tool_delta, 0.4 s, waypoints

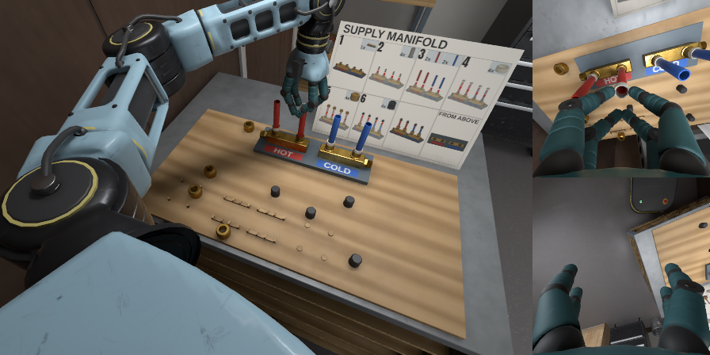R 503 200 -12, 0 100 0, -72 0 69, 112, tips 19 -66 131, 19 66 131, -19 66 131, -19 -66 131. L 79 380 493, -5 100 -7, 80 0 -60, 17, tips 18 17 131, 19 -16 131, -19 -5 131, -19 8 131. Base. Head 44 53. Camera 560, 0 80 60, 100 0 0

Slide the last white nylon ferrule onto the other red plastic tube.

R500500500t500500500i500500500m500500500r500500500 L503500542500500500485t500497499i500505499m500504498r500496498 B500500500
